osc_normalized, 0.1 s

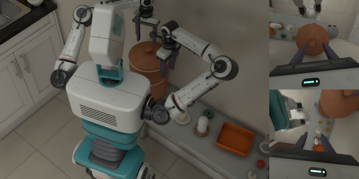R 322 -164 401, 0 0 -100, 96 -27 0, 60. L 483 12 405, 0 0 -100, 0 100 0, 75. Base. Camera -755 -509 1596, 58 28 -76, 40 -92 -3

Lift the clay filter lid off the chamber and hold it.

[0.017, -0.073, -0.033, -0.005, 0.003, -0.295, 0.06, 0.005, -0.012, -0.047, 0.000, 0.000, 0.000, -0.18, 0.000, 0.000, 0.000]
